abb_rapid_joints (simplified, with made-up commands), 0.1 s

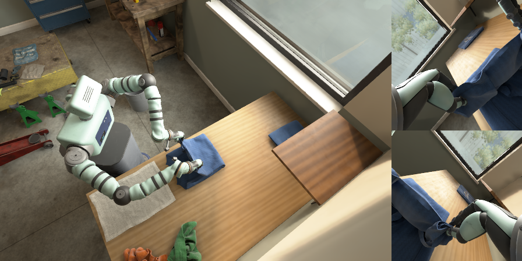R joints 88 46 -66 71 95 -53 22, 690 -94 175, 14 11 -98, 79 59 18, 0, tips 15 25 104, 18 38 104, 4 34 104. L joints 130 29 -117 95 -127 92 -79, 559 53 175, 13 10 -99, -78 -60 -17, 1, tips 14 -25 104, 18 -40 105, 3 -38 105. Torso joints 206. Base. Camera 715 -500 1342, -6 48 -88, 98 17 3
T_ROB_R: MoveAbsJ [88.0,46.1,-65.7,70.8,95.2,-53.3,21.8], v10, fine, tool0;
T_ROB_R: g_MoveTo 0.0;
T_ROB_R: Set_thumb [14.8,25.4,103.9];
T_ROB_R: Set_index [17.8,38.0,104.0];
T_ROB_R: Set_middle [3.9,34.0,103.6];
T_ROB_L: MoveAbsJ [130.3,28.7,-116.7,95.0,-126.6,92.4,-79.2], v10, fine, tool0;
T_ROB_L: g_MoveTo 1.1;
T_ROB_L: Set_thumb [13.9,-25.3,104.2];
T_ROB_L: Set_index [17.8,-39.5,104.6];
T_ROB_L: Set_middle [3.4,-38.4,105.5];
Set_torso [205.9];
Set_base [0.0,0.0,0.0];

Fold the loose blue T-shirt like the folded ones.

T_ROB_R: MoveAbsJ [87.8,46.0,-65.8,70.7,95.1,-53.2,21.6], v10, fine, tool0;
T_ROB_R: g_MoveTo 0.3;
T_ROB_R: Set_thumb [18.9,66.7,79.8];
T_ROB_R: Set_index [12.8,12.0,85.2];
T_ROB_R: Set_middle [5.0,23.1,95.7];
T_ROB_L: MoveAbsJ [128.2,29.5,-114.3,95.0,-129.7,95.4,-80.8], v100, fine, tool0;
T_ROB_L: g_MoveTo 0.6;
T_ROB_L: Set_thumb [19.6,-68.4,78.2];
T_ROB_L: Set_index [13.3,-11.7,85.3];
T_ROB_L: Set_middle [5.2,-23.7,95.8];
Set_torso [206.9];
